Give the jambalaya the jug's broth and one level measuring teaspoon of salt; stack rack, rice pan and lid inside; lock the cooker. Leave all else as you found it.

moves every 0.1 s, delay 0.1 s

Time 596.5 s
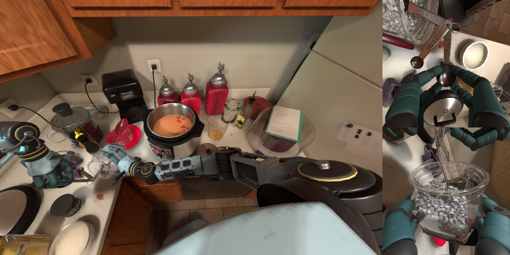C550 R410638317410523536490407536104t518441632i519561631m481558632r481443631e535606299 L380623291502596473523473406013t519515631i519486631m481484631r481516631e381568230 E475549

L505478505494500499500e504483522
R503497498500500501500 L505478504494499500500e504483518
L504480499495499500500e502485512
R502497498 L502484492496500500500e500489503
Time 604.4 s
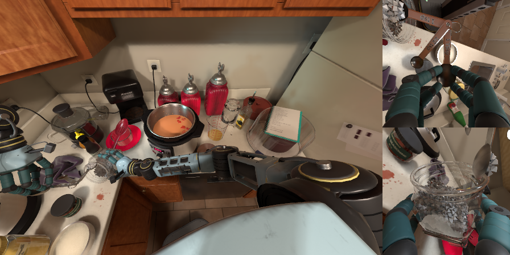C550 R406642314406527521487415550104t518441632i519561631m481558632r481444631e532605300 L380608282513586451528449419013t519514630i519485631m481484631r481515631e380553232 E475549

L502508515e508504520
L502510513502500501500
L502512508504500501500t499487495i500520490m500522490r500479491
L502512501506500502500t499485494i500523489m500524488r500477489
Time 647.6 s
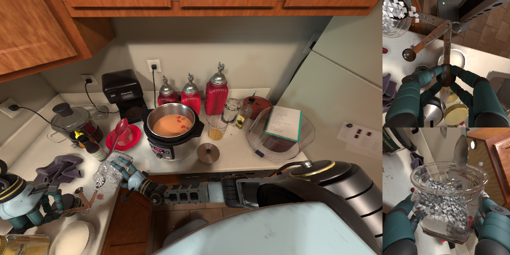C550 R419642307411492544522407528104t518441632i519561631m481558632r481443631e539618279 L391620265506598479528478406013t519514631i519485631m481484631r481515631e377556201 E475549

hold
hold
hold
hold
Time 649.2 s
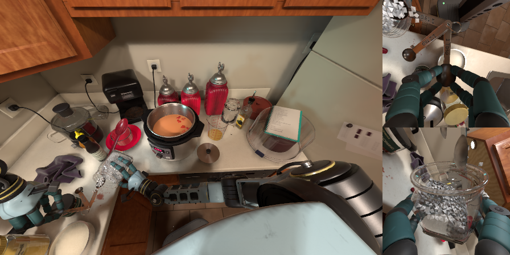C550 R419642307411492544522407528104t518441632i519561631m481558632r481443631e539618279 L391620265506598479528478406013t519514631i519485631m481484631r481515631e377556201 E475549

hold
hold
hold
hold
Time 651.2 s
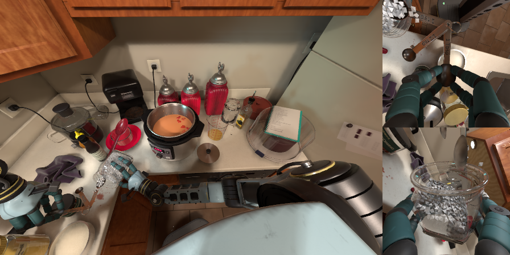C550 R419643307411493544522407530104t518441632i519561631m481558632r481443631e540619279 L392620265506598479529478407013t519514631i519485631m481484631r481515631e377556202 E475549

R517504500488499500500 L527497503498491499500
R520506500486499501500 L533497504498489499500t499488495i500519491m500521491r500480491e498498514
R522506500484499501500 L536497505498488499500t499486494i500522490m500523489r500478490
R522506500483499501500 L537496505498488498500t499485493i500524488m500525488r500476488
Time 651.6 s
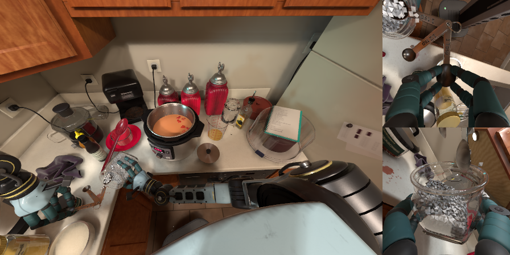C550 R424645308410500544521412543104t518441632i519561631m481558632r481443631e545620278 L400620266509597477538476411013t519514631i519485631m481484631r481515631e376556205 E475549

R522505500483500501500 L538496506497488497500t499484493i500525487m500527487r500474487
R522504499483501501500 L538496507497488497500
R522503499484502502500 L537496507496488497500
R522503498484502503500 L537495508496488497500
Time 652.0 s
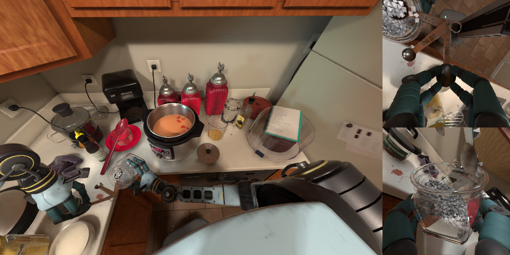C550 R432649308410510543522426564104t518441632i519561631m481558632r481443631e555621274 L414619269516596475552471420013t519514631i519485631m481484631r481515631e376556213 E475549

R522501498484503503500 L536494509495488496500
R520501498485503503500 L531493510493489494500
R517500499488503503500 L525491510491491492500
R512499498492502503500 L515490510490494490500
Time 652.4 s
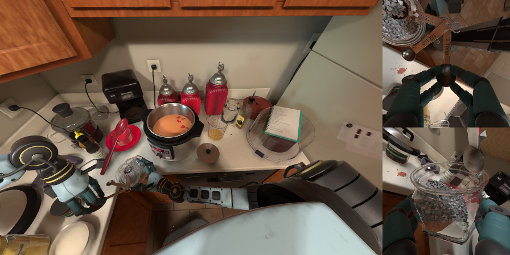C550 R439651307411516543526440576104t518441632i519561631m481558632r481444631e561621271 L425617273525592470560461430013t519514631i519485631m481484631r481515631e377557222 E475549

R508498499496501502500 L506490509489496489500e504501519
L500490507489498489500t499486494i500522490m500523489r500478490e504501517
L497491505490499491500t499489495i500518492m500519491r500482492e503500513
L498493503493500493500
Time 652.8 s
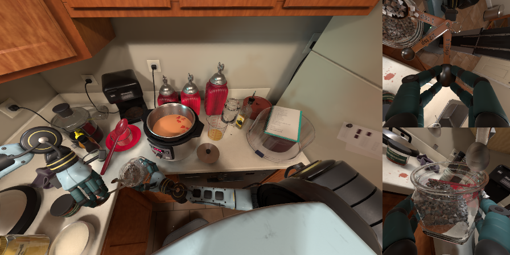C550 R441651307411517543528444578104t518441632i519561631m481558632r481444631e562621271 L426614275536584460557446438013t519514631i519485631m481484631r481515631e378558226 E475549

L499495502495500496500
hold
hold
hold
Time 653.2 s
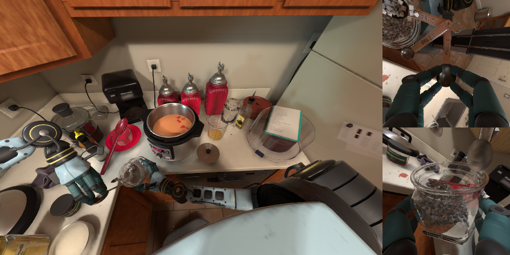C550 R441651307411517543528444578104t518441632i519561631m481558632r481444631e562621271 L426612276541579455554439442013t519514630i519485631m481484631r481515631e379558229 E475549

L501499499
hold
R501497499500500501500
L501499499
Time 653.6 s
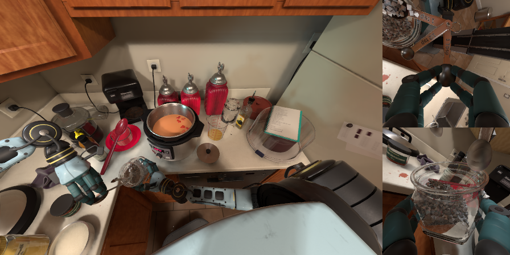C550 R441651307411517543528444578104t518441632i519561631m481558632r481444631e562621271 L425612276541579455554439441013t519514630i519485631m481484631r481515631e379558229 E475549

hold
hold
hold
hold
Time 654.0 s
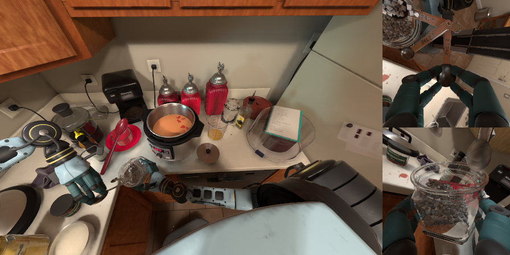C550 R440651307411517543528444578104t518441632i519561631m481558632r481444631e562621271 L425612276541580455554439441013t519514630i519485631m481484631r481515631e379558229 E475549

L502498499499500499500
L502497499498499497500
L502496499496498495500
L502495499494497494500
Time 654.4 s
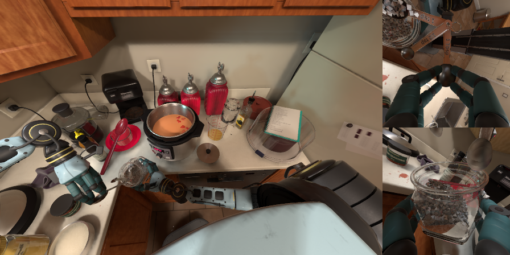C550 R440651307411517543528444578104t518441632i519561631m481558632r481444631e562621271 L425611277543577453553436444013t519514630i519485631m481484631r481515631e379558230 E475549

L502494499492497493500
L502493499492497493500
L502494499494497494500
L502496499496498496500
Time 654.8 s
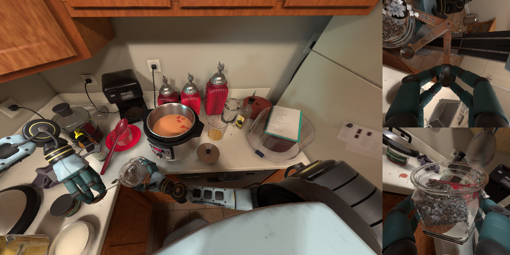C550 R440651307411517543528444578104t518441632i519561631m481558632r481444631e562621271 L425609276551569449549427452013t519514630i519485631m481484631r481515631e379560231 E475549

R502497499
L503498499499499499500
hold
L502499499
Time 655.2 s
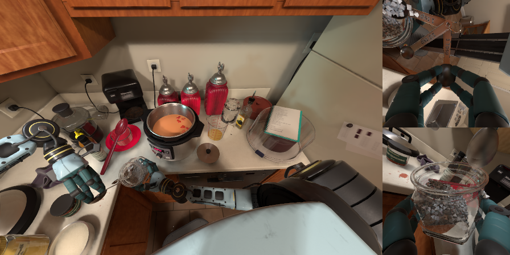C550 R440651307411517543528444578104t518441632i519561631m481558632r481444631e562621271 L426609277553567448548425454013t519514630i519485631m481484631r481515631e379560231 E475549

hold
hold
L501499499499500499500
L501498500498499498500
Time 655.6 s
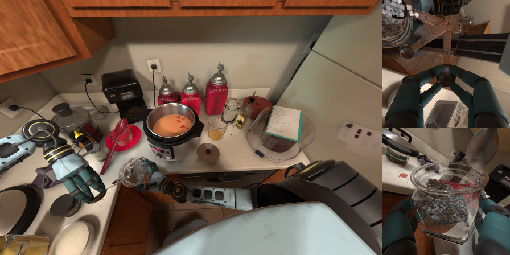C550 R440651307411517543528444578104t518441632i519561631m481558632r481444631e562621271 L426609277554566448548425454013t519514630i519485631m481484631r481515631e379560231 E475549

L500497501496498495500
L499496503494497493500
L499496504493497492500
L498496504493497492500
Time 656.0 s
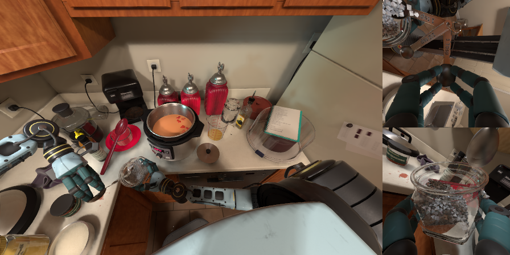C550 R440651307411517543528444578104t518441632i519561631m481558632r481444631e562621271 L425608278560558445543419461013t519514630i519485631m481484631r481515631e380562233 E475549

L499497502494497494500
L500497501496498496500
L502498500498499498500
L502499499
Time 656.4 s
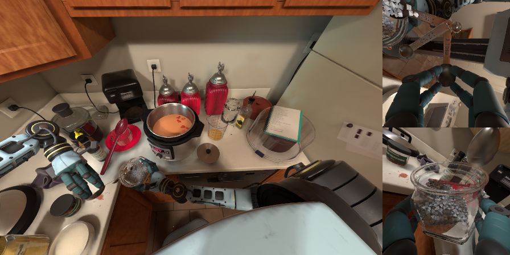C550 R440651307411517543528444578104t518441632i519561631m481558632r481444631e562621271 L424607279565551444539414467013t519514630i519485631m481484631r481515631e381563235 E475549

hold
hold
hold
hold
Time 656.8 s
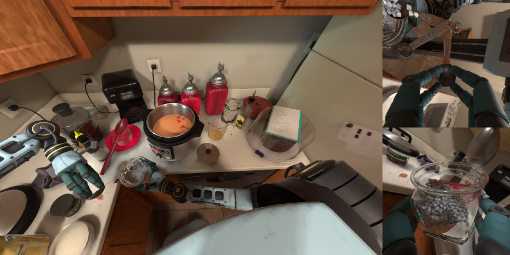C550 R440651307411517543528444578104t518441632i519561631m481558632r481444631e562621271 L424607279565551444539414467013t519514630i519485631m481484631r481515631e381563235 E475549

hold
L503499498
hold
hold
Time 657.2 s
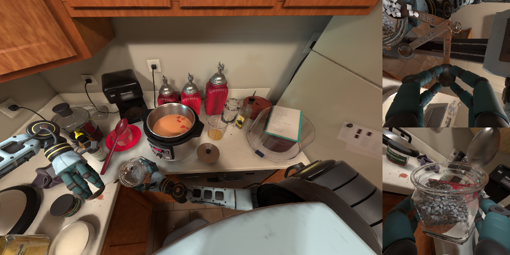C550 R440651307411517543528444578104t518441632i519561631m481558632r481444631e562621271 L424607279565551444539414467013t519514630i519485631m481484631r481515631e381563235 E475549

hold
hold
hold
hold
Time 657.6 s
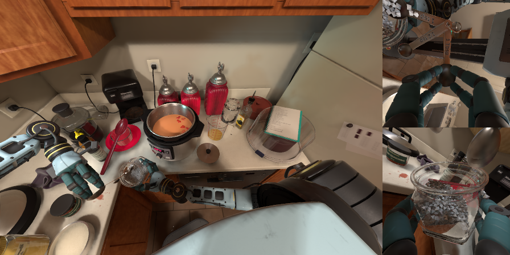C550 R440651307411517543528444578104t518441632i519561631m481558632r481444631e562621271 L424607279565551444539414467013t519514630i519485631m481484631r481515631e381563235 E475549

hold
L501498500499499499500
L500498500498499497500
L500498501497499496500
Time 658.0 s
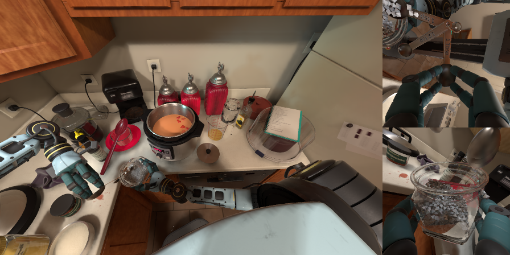C550 R440651307411517543528444578104t518441632i519561631m481558632r481444631e562621271 L424607279566549443538413468013t519514630i519485631m481484631r481515631e381563235 E475549

L500498501497498496500
hold
hold
hold
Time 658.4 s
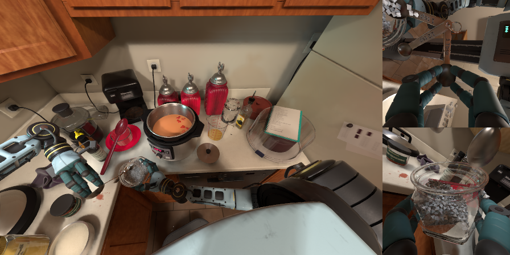C550 R440651307411517543528444578104t518441632i519561631m481558632r481444631e562621271 L424607279569545443535411472013t519514630i519485631m481484631r481515631e382564236 E475549

L504499498501500502500
L505500497502500503500
R502498499 L508500495505500506500
L510501494507499509500
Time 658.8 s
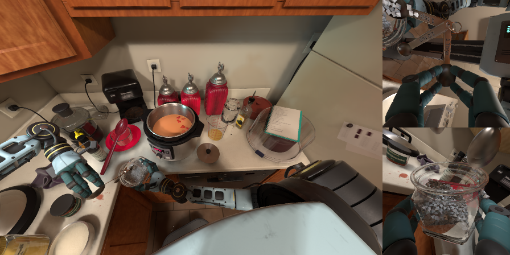C550 R441651307411517543528444578104t518441632i519561631m481558632r481444631e562621271 L425607279567549444538413470013t519514630i519485631m481484631r481515631e381564234 E475549

R502499499 L514502491510498514500
L517502489511498517500t500487495i500520490m500522490r500479491
R502499499 L519502488513498519500t500485494i500523489m500524488r500477489e494486484
L519503488513498519500t500484493i500525487m500527487r500474487e495486485
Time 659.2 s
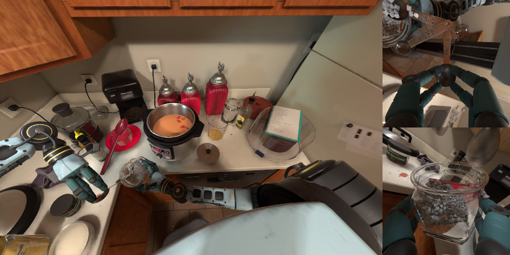C550 R441652307411517543528444578104t518441632i519561631m481558632r481444631e562621271 L429609276557568453555426460013t519514630i519485631m481484631r481515631e379560228 E475549

R501498499 L519504488513497520500
R501499499 L519504489514497520500t499484493
L519505489514497519500
R502499499 L518506489514497519500
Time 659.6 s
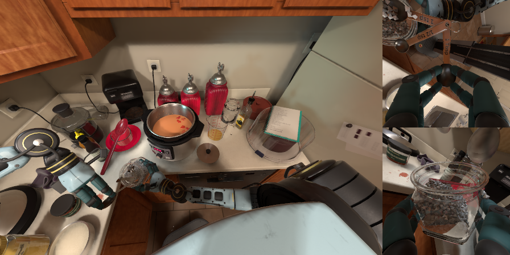C550 R440652307411517543528444578104t518441632i519561631m481558632r481444631e562621271 L434611273541584466570446452013t520514630i519485631m481484631r481515631e377557224 E475549

L517508490514497519500
R502499499 L517508491515497519500
R502499499 L519506495515496518500
R503499499 L521503500514495517500
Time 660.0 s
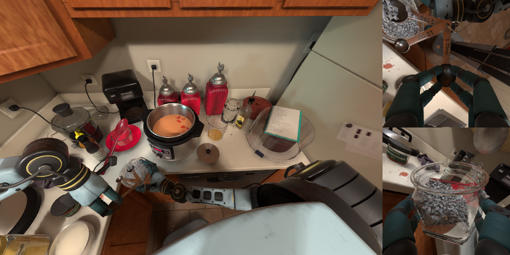C550 R440653307411517543528444578104t518441632i519561631m481558632r481444631e561621271 L439614270521596483581473448012t519514630i519485631m481484631r481515631e377555223 E475549

R506497498499498500500e501501501 L525496509512494515500e510490535
R510495496497497500500e510499499 L528489518510492513500
R516489494495494501500 L529482526508491510500
R520484491493492502500 L530477530505490507500
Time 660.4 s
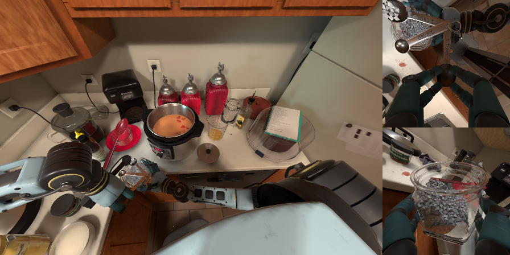C550 R443652306410519540525447581104t518441632i519561631m481558632r481444631e565620271 L448612276502600499589498454012t519514630i519485631m481484631r481515631e382551239 E475549

R523481490492491502500 L529474532503491504500
R523479489491491501500 L528473534502491502500
R522478489490490501500 L527474535501491501500
R521478488490490500500 L527475536501490500500t499486494i500523489m500524488r500477489
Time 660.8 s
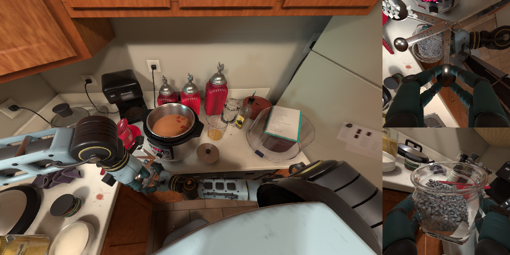C550 R450646303406522527516457589104t518441632i519561631m481558632r481444631e576614281 L457603288498600501594502465012t519514630i519485631m481484631r481515631e391546253 E475549

R521477489489491500500 L528477536501490500500t499484493i500525487m500527486r500474487
R520475489489492500500 L528479537501490500500
R517472489488494500500 L529483538501489501500
R513470490487496500500 L530486539502489501500
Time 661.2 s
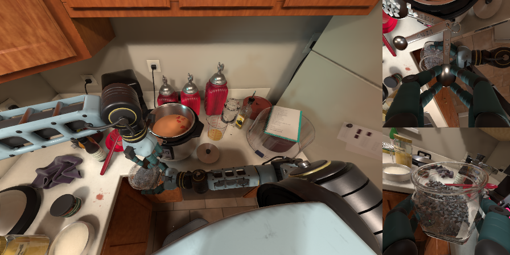C550 R457639299405526515507471595104t518441632i519561631m481558632r481444631e584605292 L467596302497600500597503477012t519514630i519485631m481484631r481515631e403542264 E475549

R508468491487500500500 L531490539502489500500
R504467493487503499500 L531494539502488500500
R500466494488505499500 L530498539502488500500
R497467494488507500500 L529500537502489501500
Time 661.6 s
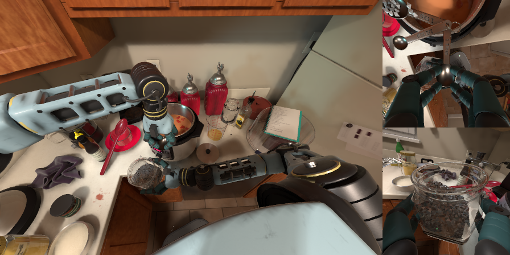C550 R459628296405529513509487599104t518441632i519561631m481559632r481444631e585597299 L478593316496600500600504491012t519514630i519485631m481484631r481515631e418541272 E475549

R496471495490507501500e494494511 L525504532502491500500
R496476495492506501500e494497509 L519507525502493500500
R497482496494504501500e495498506 L511509515502495500500
R498488497 L504509506
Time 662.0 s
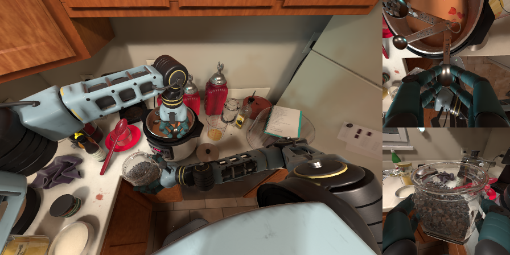C550 R458620295406531517517498599104t518441632i519561631m481559631r481444631e583596302 L486595326495600500600505501012t519514630i519485631m481484631r481515631e430542276 E475549

R499493498498501501500 L500507500
Lt499489496i500518492m500519491r500482492
hold
hold
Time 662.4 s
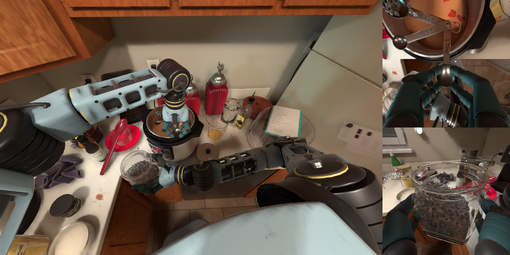C550 R458619296407531517518500598104t518441632i519561631m481559631r481444631e583596302 L486597327496600501600504502013t519514630i519485631m481484631r481515631e431543276 E475549

L500499498
hold
hold
R499498497 L498499498
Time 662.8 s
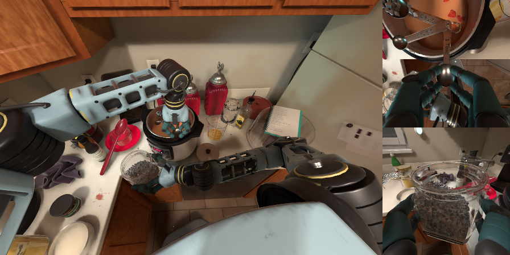C550 R457619296406531517518500598104t518441632i519562631m481559631r481444631e583596302 L486597327496600501600504502013t519514630i519485631m481484631r481515631e431543276 E475549

R498498496 L497499497
hold
hold
R500498498
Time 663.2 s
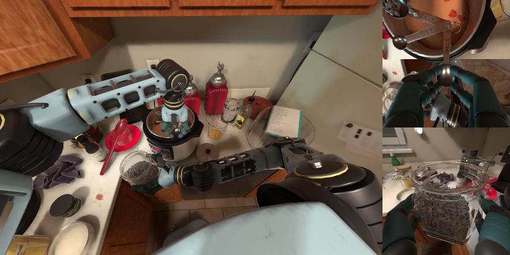C550 R457619295406531517518500598104t518441632i519562631m481559631r481444631e583596302 L486597327496600501600504502013t519514630i519485631m481484631r481515631e430543276 E475549

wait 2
L500496499498499497500
L499491501496497493500
L497485504493494486500
L496479507491491480500
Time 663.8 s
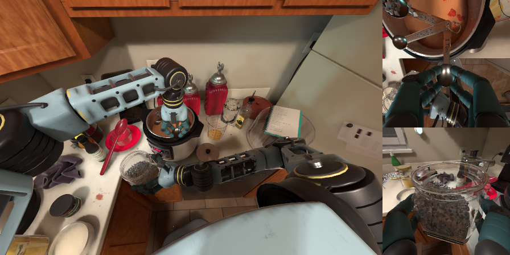C550 R457619295406531517518500598104t518441632i519562631m481559631r481444631e583596302 L486595328501600498600499504013t519514630i519485631m481484631r481515631e429544276 E475549

L493476509490490475500
L492475509490489472500t499488495i500519491m500521491r500480491
L490476509490490471500i500520490m500522490r500479490
L489478508490490472500t499486494i500523489m500524489r500477489
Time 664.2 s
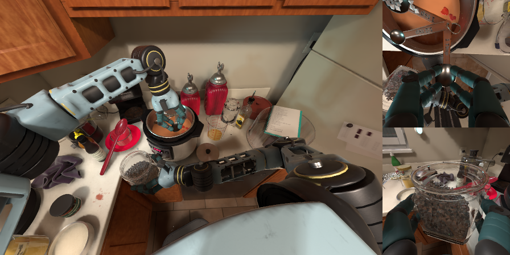C550 R457619295406531517518500598104t518441632i519562631m481559631r481444631e583596302 L484587331531594487594471518012t519514630i519485631m481484631r481515631e424548275 E475549

L488480508491490473500t500484493i500525487m500527487r500474487
L486483507492490475500
L486485506493491476500
L485488505493492476500t499486494i500523489m500524488r500477489
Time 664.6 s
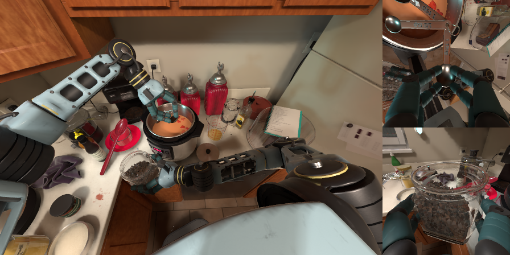C550 R457619295406531517518500598104t518441632i519562631m481559631r481444631e583596302 L481580334561577483577446533012t519514630i519485631m481484631r481515631e419553273 E475549

L484490504494492477500t499487495i500520491m500522490r500479491
L484492503496492478500t499486494i500523489m500524488r500477489
L483494502497493480500t499484493i500525487m500527487r500474487
L484496501498494480500t499489496i500518492m500519492r500481492
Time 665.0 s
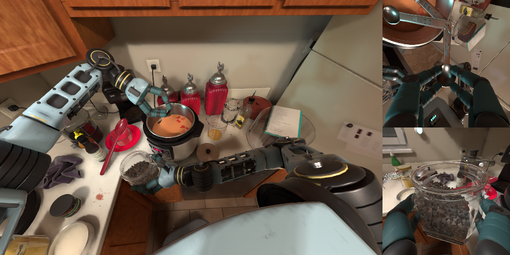C550 R457619295406531517518500598104t518441632i519562631m481559631r481444631e583596302 L476576337581556485556430544013t519514630i519485631m481484631r481515631e413560271 E475549

L485497500499494481500
L485498499500494482500
L486499498500494484500
L486500498500495485500
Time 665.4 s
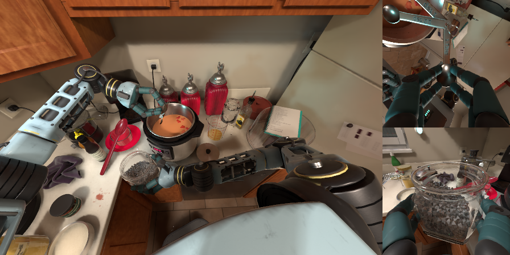C550 R457619295406531517518500598104t518441632i519562631m481559631r481444631e583596302 L471575338593536491536420548013t519514631i519485631m481484631r481515631e409568267 E475549

L487501498501495485500
L488502498501496485500
L488503497501496486500
L489502497501496487500
